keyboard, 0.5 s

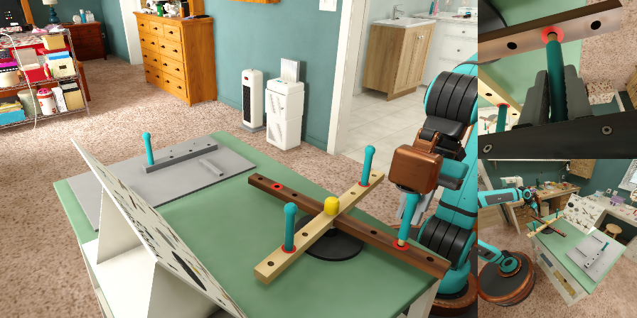R 305 413 515, -30 91 -29, 70 1 -71, 17. Camera 555, -1 48 88, 100 3 0

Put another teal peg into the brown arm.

> f13 x17
